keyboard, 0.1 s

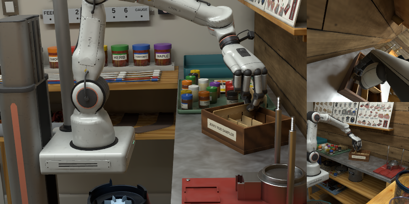R 291 423 1467, 1 100 -4, 45 -4 -89, 0, tips 20 55 176, 33 75 177, 9 75 178, -14 61 79, -32 60 72. Base. Camera 509, -1 26 96, 100 4 0

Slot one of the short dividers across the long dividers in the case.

> a4 s2 thumb 0 -2 1
